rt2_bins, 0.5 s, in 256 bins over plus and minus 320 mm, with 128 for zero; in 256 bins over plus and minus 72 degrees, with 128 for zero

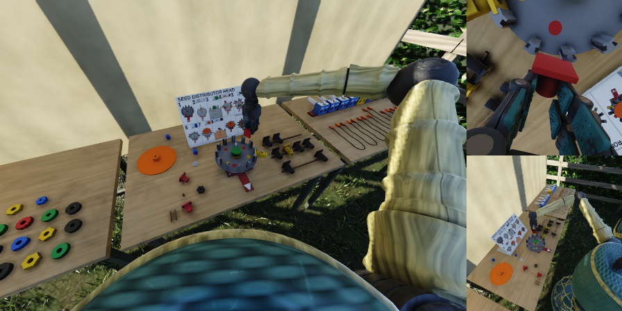R 793 -147 967, 12 -11 -99, 71 70 1, 26. Base. Head -4 48. Camera 129 -5 1493, 67 -4 -74, -6 -100 0

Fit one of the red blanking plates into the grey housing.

0 127 129 125 128 128 133 215 128 128 128 128 128
